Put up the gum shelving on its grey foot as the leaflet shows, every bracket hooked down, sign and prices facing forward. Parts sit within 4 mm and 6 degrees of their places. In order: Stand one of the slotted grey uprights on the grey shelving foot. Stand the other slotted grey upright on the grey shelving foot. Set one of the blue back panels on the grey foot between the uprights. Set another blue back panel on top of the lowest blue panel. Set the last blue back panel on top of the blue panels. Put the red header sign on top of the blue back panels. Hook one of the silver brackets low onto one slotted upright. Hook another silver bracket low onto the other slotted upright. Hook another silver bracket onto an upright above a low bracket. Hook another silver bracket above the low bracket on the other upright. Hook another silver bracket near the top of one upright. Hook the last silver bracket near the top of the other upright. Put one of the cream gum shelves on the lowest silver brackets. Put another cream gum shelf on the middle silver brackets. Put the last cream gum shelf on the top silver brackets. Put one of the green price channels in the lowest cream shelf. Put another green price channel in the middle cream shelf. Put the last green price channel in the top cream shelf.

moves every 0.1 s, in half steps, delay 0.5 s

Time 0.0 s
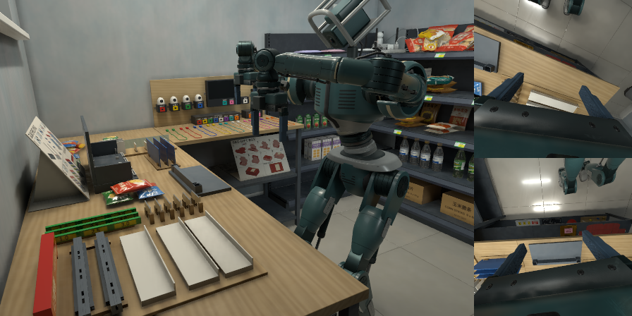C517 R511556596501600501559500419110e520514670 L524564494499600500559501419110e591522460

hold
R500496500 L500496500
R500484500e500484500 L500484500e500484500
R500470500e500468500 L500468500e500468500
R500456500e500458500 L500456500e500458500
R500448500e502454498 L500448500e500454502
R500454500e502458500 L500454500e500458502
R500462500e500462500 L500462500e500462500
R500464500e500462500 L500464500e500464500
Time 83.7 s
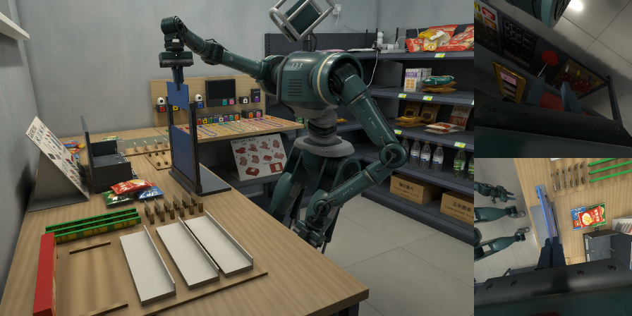C517 R451535555508598484411500455002e475503629 L551690528454588490562524426034e631591525

R500568498
R500560500
R500548500
R500534500
R500520500
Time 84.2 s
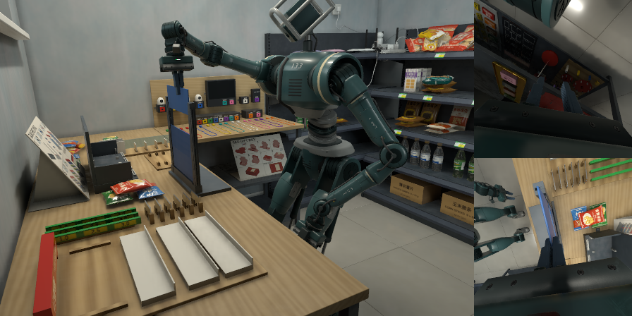C517 R451543555507598484411500455002e473507631 L551691528454588490562524426034e631591525

R500510500
hold
hold
R498504500500500500515
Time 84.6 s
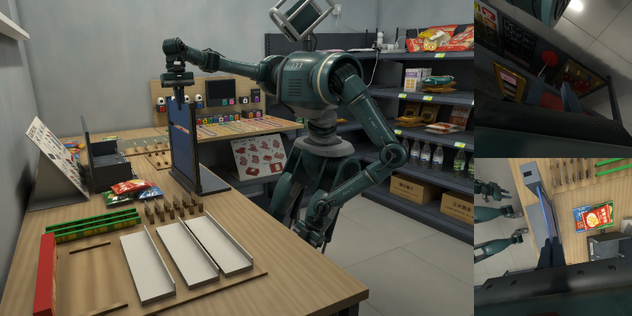C517 R451555555508598484411500455002e471513633 L551690528454588490562524426034e631591525

hold
hold
hold
hold
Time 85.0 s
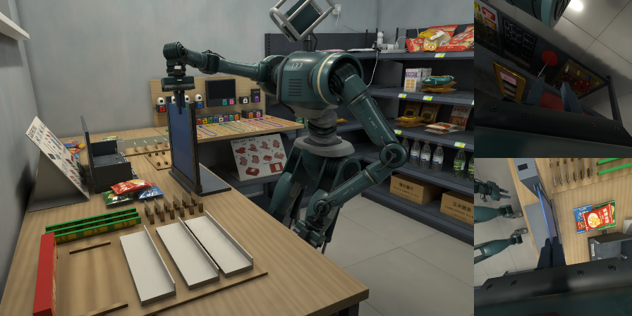C517 R451556555508598484411500455002e471513633 L551690528454588490562524426034e631591525

hold
R500462500 L500494488494510502523
R504428504498500498500 L503486474488524504500
R523426519492506490500e501466532 L503478460482538504500
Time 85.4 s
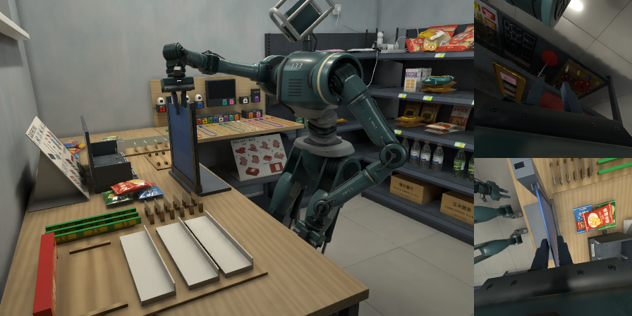C517 R451557555508598484411500455017e471513633 L551690528454588490562524426034e631591525

R541452537485512480500 L503470450476546505500
R554490558477520467500 L502466444474552505500
R564528570473528459500 L506466440472554505500
R560562574473534455500 L506464438472554505500
R552582569477536455500 L506464440472554503500
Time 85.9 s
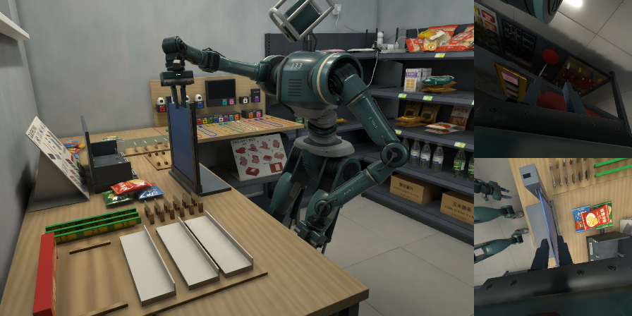C517 R451549555508598484411500455017e472510633 L551689526452587490556522420047e632589522

R540594563481536457500 L506462438472554501500
R530598557483538460500 L506462438472554501500
R521602553485540460500e537566603 L508460440472554501500
R515606550487540462500e543554593 L510458440472554499500
